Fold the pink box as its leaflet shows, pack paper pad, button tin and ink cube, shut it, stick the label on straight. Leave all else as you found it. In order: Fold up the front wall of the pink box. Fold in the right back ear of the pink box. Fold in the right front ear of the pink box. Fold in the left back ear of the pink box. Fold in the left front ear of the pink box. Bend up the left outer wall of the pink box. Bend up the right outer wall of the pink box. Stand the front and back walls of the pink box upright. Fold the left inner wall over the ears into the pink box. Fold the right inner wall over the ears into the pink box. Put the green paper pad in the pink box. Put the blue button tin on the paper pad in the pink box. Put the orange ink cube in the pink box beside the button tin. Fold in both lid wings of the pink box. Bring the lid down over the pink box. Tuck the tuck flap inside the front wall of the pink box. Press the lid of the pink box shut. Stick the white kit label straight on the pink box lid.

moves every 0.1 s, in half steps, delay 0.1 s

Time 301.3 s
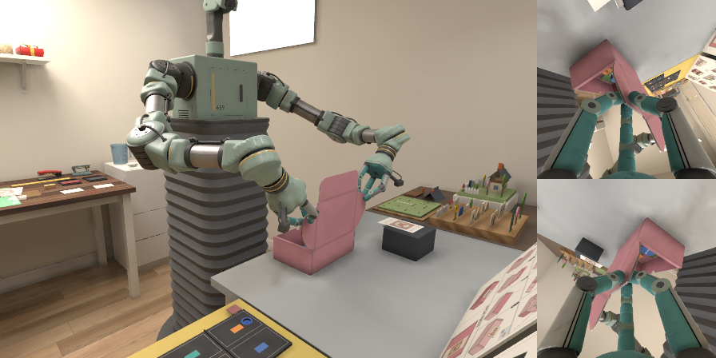C513 R523565435548570553426500567004t500488647i507505648m491505647e432521437 L573566485447571453567500426004t500512647i507495648m492495647e572522577

Rt500511495i489493492m512493493 Lt500491497i494505495m507504495
Rm510494494 Lt500488495i490507492m511506493
Ri490492493m509493494 Lt500490496
Lm509506495
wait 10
L499496504
hold
Rt500510495i491492494
hold
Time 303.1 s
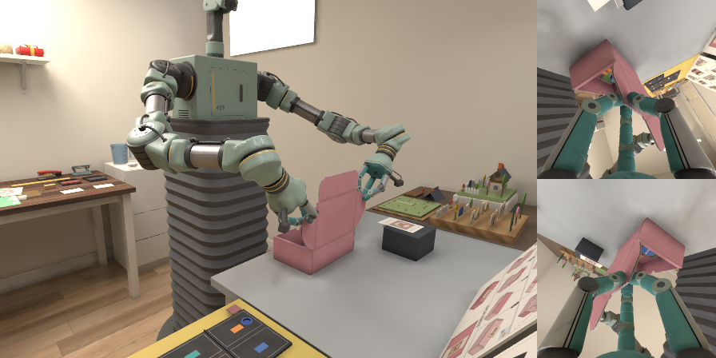C513 R523565435548570553426500567001t500490647i506505646m494505646e432521437 L573566485447571453567500426001t500510647i506495646m493495646e572522577

Lt500490495i492507494
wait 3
L496496505500496500500
R491496507500514500500 L490496509500484500500
R484496516500528500500 L483496518500470500500
R477496524500542500500 L476496521500458500500
R476496528500546500500 L471496522500454500500e498512578
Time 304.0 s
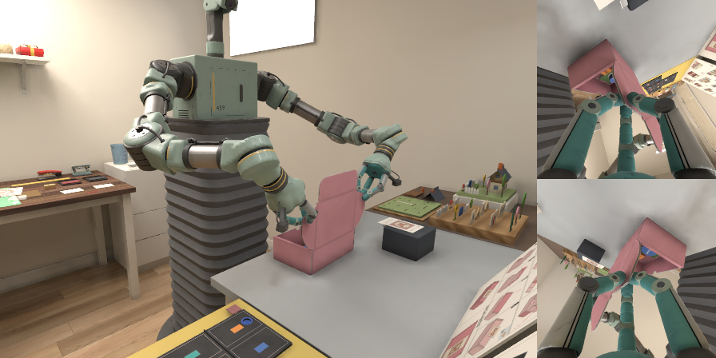C513 R523565436551571549431500573001t500490647i506505646m494505646e426523436 L572566486452571448573500432001t500509647i506495646m493495646e572524584

R479496531500550500500 L469496521500452500500
R483496532501550498500 L469496517500450500500
R486496533501550498500i492494494e441508505 L466496513500450500500
R490498535501548498500 L463496508500450500500
